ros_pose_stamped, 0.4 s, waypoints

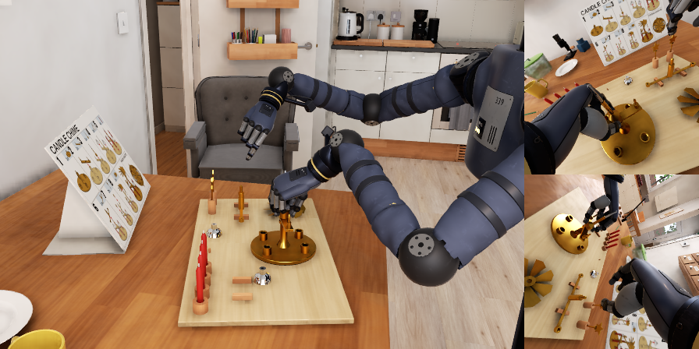R 626 -236 186, 43 3 -90, 9 99 8, 19, tips 15 23 124, 16 70 125, 7 43 75, -10 40 66, -21 39 59. L 541 -36 110, 9 -26 -96, -99 -8 -7, 9, tips 16 -30 124, 15 -63 125, 7 -44 70, -10 -40 62, -21 -39 56. Base. Camera 582 1019 592, 1 -94 -35, -100 -1 1
right_pose: {position: {x: 0.6260, y: -0.2361, z: 0.1859}, orientation: {x: 0.051, y: 0.974, z: 0.028, w: 0.219}}
right_gripper: {position: 0.0185}
right_thumb: {thumb_x: 0.0151, thumb_y: 0.0233, thumb_z: 0.1243}
right_index: {index_x: 0.0155, index_y: 0.0704, index_z: 0.1251}
right_middle: {middle_x: 0.0065, middle_y: 0.0432, middle_z: 0.0747}
right_ring: {ring_x: -0.0096, ring_y: 0.0402, ring_z: 0.0656}
right_little: {little_x: -0.0209, little_y: 0.0390, little_z: 0.0592}
left_pose: {position: {x: 0.5408, y: -0.0362, z: 0.1103}, orientation: {x: 0.726, y: -0.673, z: 0.123, w: 0.065}}
left_gripper: {position: 0.0089}
left_thumb: {thumb_x: 0.0157, thumb_y: -0.0296, thumb_z: 0.1240}
left_index: {index_x: 0.0153, index_y: -0.0629, index_z: 0.1249}
left_middle: {middle_x: 0.0067, middle_y: -0.0441, middle_z: 0.0705}
left_ring: {ring_x: -0.0099, ring_y: -0.0401, ring_z: 0.0624}
left_little: {little_x: -0.0207, little_y: -0.0393, little_z: 0.0561}
base: {forward: 0.0000, left: 0.0000, turn_left: 0.000}

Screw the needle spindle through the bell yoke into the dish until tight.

right_pose: {position: {x: 0.6264, y: -0.2362, z: 0.1856}, orientation: {x: 0.051, y: 0.974, z: 0.028, w: 0.219}}
right_gripper: {position: 0.0187}
right_thumb: {thumb_x: 0.0153, thumb_y: 0.0230, thumb_z: 0.1243}
right_index: {index_x: 0.0155, index_y: 0.0705, index_z: 0.1251}
right_middle: {middle_x: 0.0065, middle_y: 0.0432, middle_z: 0.0748}
right_ring: {ring_x: -0.0097, ring_y: 0.0403, ring_z: 0.0655}
right_little: {little_x: -0.0206, little_y: 0.0391, little_z: 0.0591}
left_pose: {position: {x: 0.5423, y: -0.0363, z: 0.1089}, orientation: {x: 0.433, y: -0.891, z: 0.088, w: 0.107}}
left_gripper: {position: 0.0000}
left_thumb: {thumb_x: 0.0161, thumb_y: -0.0411, thumb_z: 0.1211}
left_index: {index_x: 0.0171, index_y: -0.0517, index_z: 0.1217}
left_middle: {middle_x: 0.0067, middle_y: -0.0441, middle_z: 0.0664}
left_ring: {ring_x: -0.0099, ring_y: -0.0402, ring_z: 0.0583}
left_little: {little_x: -0.0207, little_y: -0.0398, little_z: 0.0532}
